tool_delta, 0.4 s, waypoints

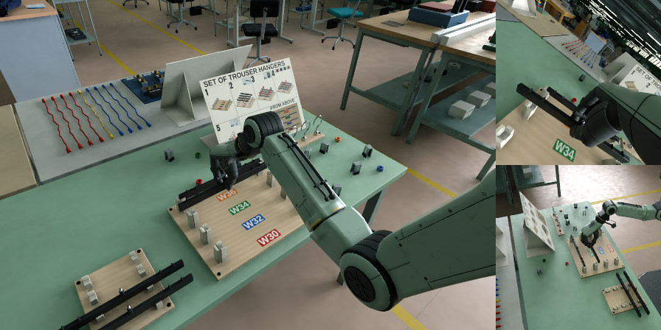R -50 583 633, 0 100 -1, -61 1 79, 4, tips 20 43 148, 31 66 150, 9 67 150, -14 51 68. Base. Camera 709, 1 63 77, 100 -2 0

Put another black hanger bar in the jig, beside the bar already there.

R466505517500499500496t503524491i497487495m499488494r500500500 B500500500
